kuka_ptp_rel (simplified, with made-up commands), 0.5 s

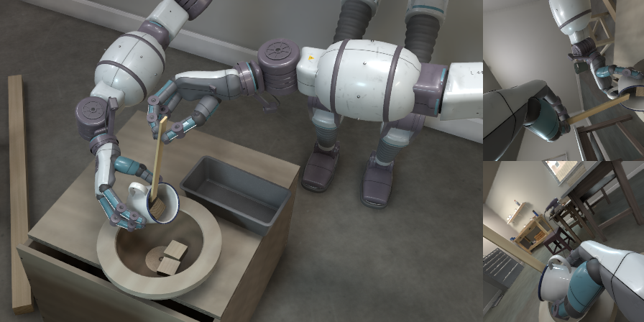R joints 41 40 -5 74 118 -49 -9, 722 -385 497, 11 94 -32, 99 -14 -7, 74, tips 21 10 153, 30 106 155, 6 104 155. L joints 109 11 -99 101 -12 -38 13, 723 -342 723, 90 -28 -33, 27 96 -8, 0, tips 23 -47 153, 30 -68 154, 6 -66 153. Torso joints 241. Camera 1464 14 1483, -68 -18 -71, -31 95 5

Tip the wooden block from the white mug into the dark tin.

R: PTP_REL {A1 0.62, A2 -1.84, A3 0.96, A4 -2.29, A5 1.91, A6 -2.15, A7 -1.90}
R: GRIP(59.6)
R: SET_thumb({thumb_x 1.6, thumb_y 0.1, thumb_z -0.1})
L: PTP_REL {A1 1.60, A2 -1.29, A3 -1.27, A4 -0.46, A5 2.58, A6 -1.26, A7 -1.65}
